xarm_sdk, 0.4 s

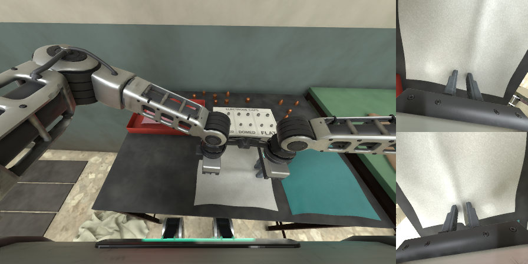R 287 -209 13, 0 0 -100, 100 -9 0, 21. L 302 -40 13, 0 0 -100, -100 9 0, 21. Base. Head 0 52. Camera 115 0 451, 61 0 -79, 0 -100 0
right.set_servo_cartesian([287.4, -208.8, 13.4, -180.0, 0.0, 84.9])
right.set_gripper_position(163)
left.set_servo_cartesian([302.4, -39.8, 13.5, -179.9, 0.0, -95.1])
left.set_gripper_position(161)
base.move(0.0, 0.0, 0.0)
head.move(-0.1, 52.1)

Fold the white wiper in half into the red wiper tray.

right.set_servo_cartesian([287.4, -209.0, 12.4, -180.1, 0.1, 84.9])
right.set_gripper_position(73)
left.set_servo_cartesian([303.3, -39.8, 12.5, -179.8, 0.0, -95.1])
left.set_gripper_position(82)
head.move(-0.1, 52.0)
